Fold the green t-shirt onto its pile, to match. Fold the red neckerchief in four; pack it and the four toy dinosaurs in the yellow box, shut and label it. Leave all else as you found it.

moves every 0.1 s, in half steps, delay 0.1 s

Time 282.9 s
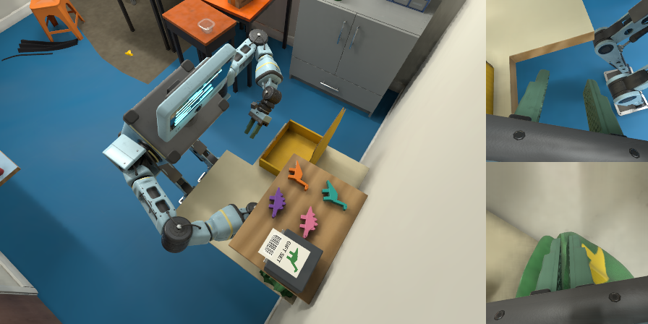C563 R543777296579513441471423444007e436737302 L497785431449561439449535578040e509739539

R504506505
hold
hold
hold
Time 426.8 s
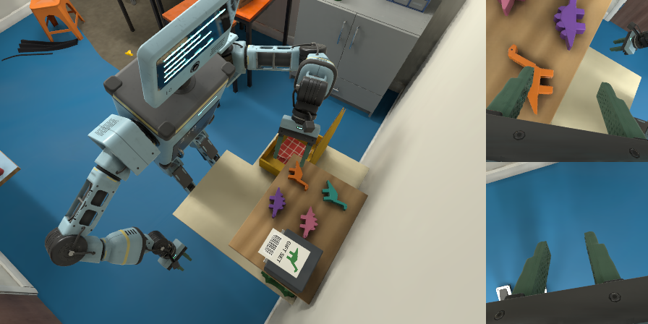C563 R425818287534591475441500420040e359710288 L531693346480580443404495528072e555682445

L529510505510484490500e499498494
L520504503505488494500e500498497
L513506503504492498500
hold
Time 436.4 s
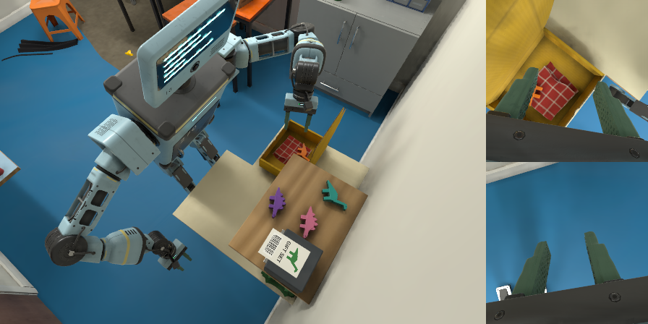C563 R425819287534591475441500420040e359710288 L541715392493592462402500518063e554691483

L466436453e513464437
L464446449e510462435
L465454437
L466458426
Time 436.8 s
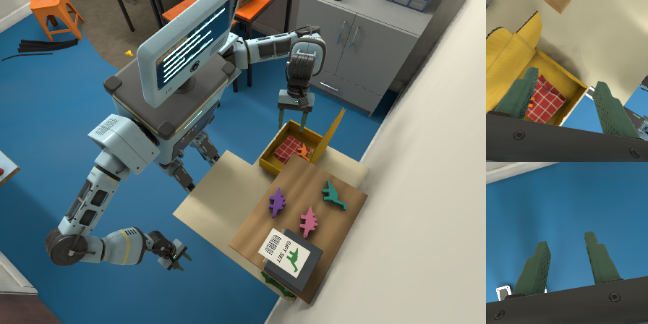C563 R425819287534591475441500420040e359710288 L533702381493592461402500518063e557683468

L469462415
L471464410497500500500
L476470408
L478478407
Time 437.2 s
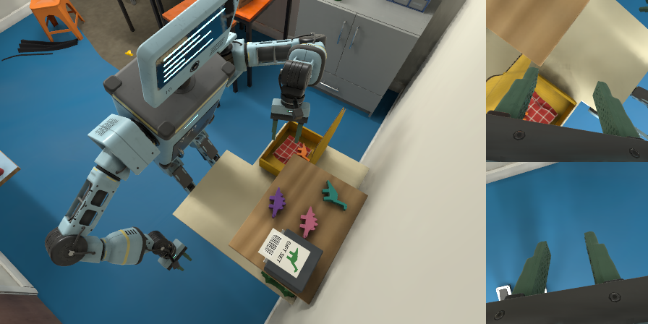C563 R425819287534591475441500420040e359710288 L526694362492591460402500518063e555677446

L481486410
L483494414
L488500417496500499500
L489502420
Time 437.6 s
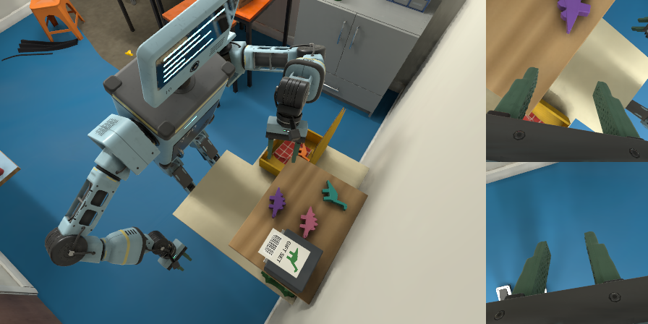C563 R425819287534591475441500420040e359710288 L523691343492591460402500518063e549674429

L493506421494500501500
L496510426
L500514442
L500512457497500500500
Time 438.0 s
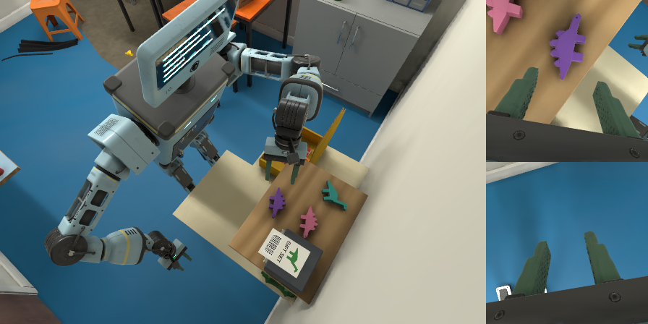C563 R425819287534591475441500420040e359710288 L521693327492591458402500519063e543674417

L502506478
L502502494
hold
hold
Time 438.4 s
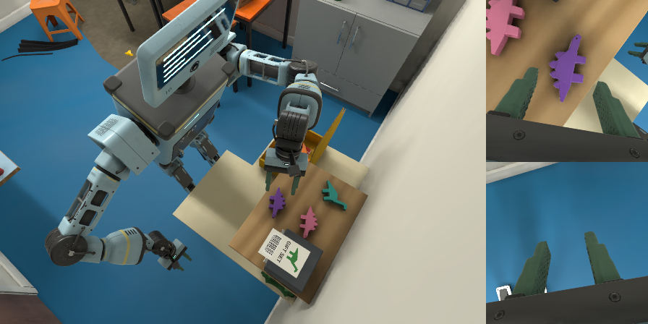C563 R425819287534591475441500419040e359710288 L521694322492590457402500519063e542674415

L497510490500498500505
L495522484503496500503
L493534479506494499500
L494538478504492498500
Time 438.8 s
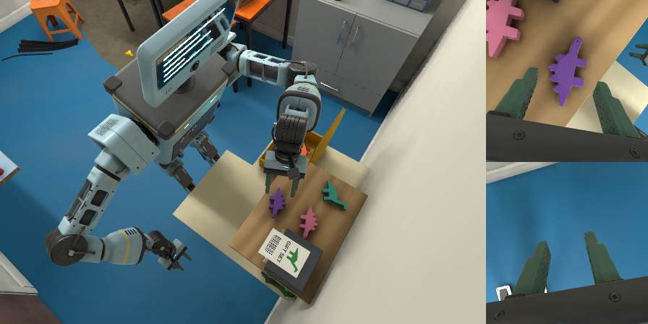C563 R425819287534591475441500420040e359710288 L521697320493591459401500517063e540675413

L498538483
L499532492500498500500
L500522497
L500514500
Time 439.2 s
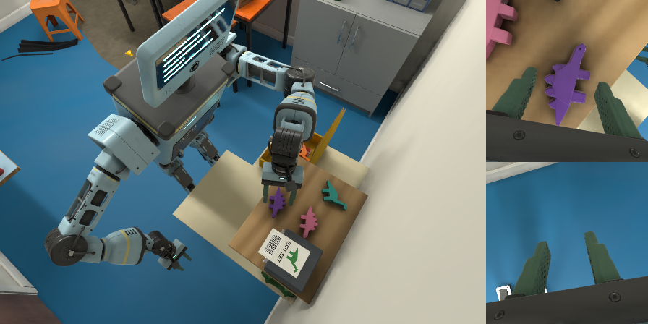C563 R425819287534591475441500420040e359710288 L520705317495591460401500513066e540678411

L500508500
hold
hold
L500500500500500500468
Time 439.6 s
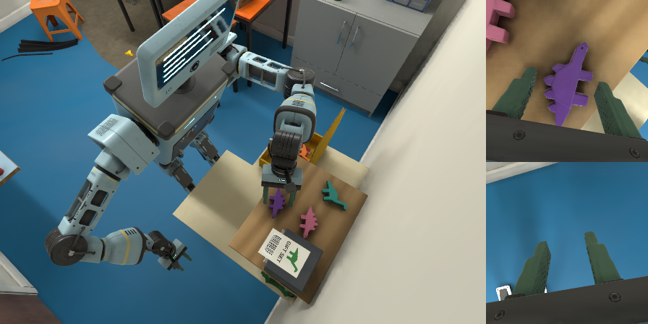C563 R425819287534591475441500420040e359710288 L520706317495591459401500513066e540679411

hold
hold
hold
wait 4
L500490500
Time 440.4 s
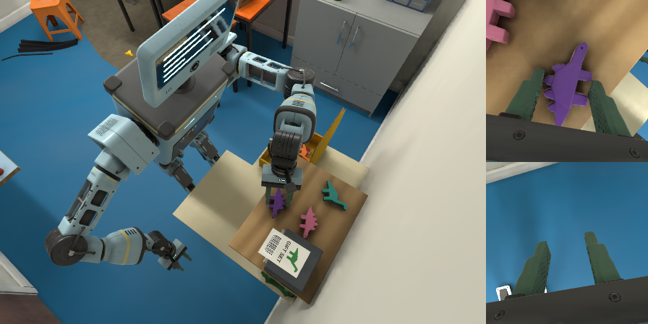C563 R425819287534591475441500420040e359710288 L520706317495591459401500513051e540679411

L500478503
L499470507
L502468514
L504472528
